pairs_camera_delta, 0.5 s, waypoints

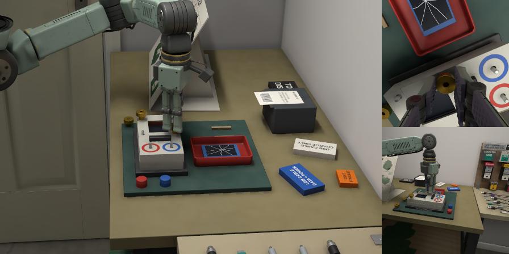R -36 -15 1457, -2 88 47, -31 44 -84, 22. Camera 767, 2 -88 -47

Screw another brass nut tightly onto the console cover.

position x=+0 y=+1 z=-1 rotation rx=-1.9 ry=+61.9 rz=+33.2 grip=-22
